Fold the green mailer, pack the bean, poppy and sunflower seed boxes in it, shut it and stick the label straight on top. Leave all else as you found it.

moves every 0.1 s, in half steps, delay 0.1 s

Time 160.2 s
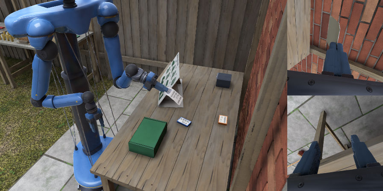C535 R415752520515598485569500572060e327700536 L524676511584537461534407484000e449705591

hold
hold
hold
hold
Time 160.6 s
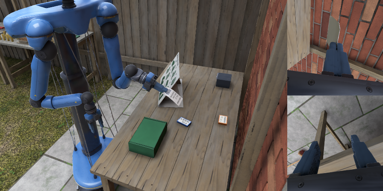C535 R414752519515598485569500572060e326700534 L524676511584537461534407485000e448705589

hold
hold
hold
hold
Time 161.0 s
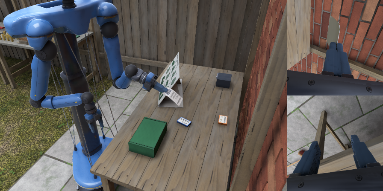C535 R414752519515598485569500572060e326700534 L524676510584537461534407484000e448705589

hold
R518492478499490498500 L487522502501500502500
R536486451497478499500 L471548501500498504500
R553480431497468499500 L457570503501498506500
